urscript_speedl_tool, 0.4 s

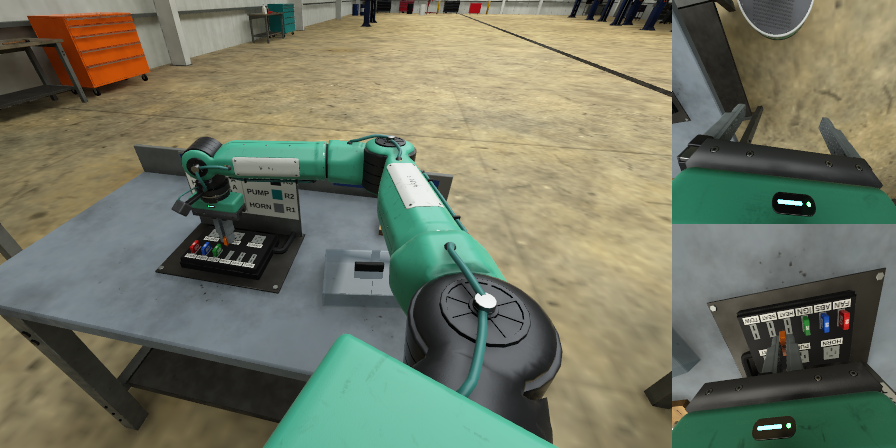R -267 473 567, 0 100 0, -98 0 21, 7. L -438 204 10, 0 100 0, -53 0 -85, 110. Base. Head -58 37. Camera 576, 0 61 80, 100 0 0

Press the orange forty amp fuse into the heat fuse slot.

speedl(in_tool([0.002, 0.012, 0.049, 0.00, 0.00, 0.00]), a=5) # right
rq_move(254) # right
speedl(in_tool([0.001, 0.000, 0.000, 0.00, 0.00, 0.00]), a=5) # left
rq_move(0) # left
set_base([0.000, 0.000, 0.000])
set_head([0.00, 0.00])
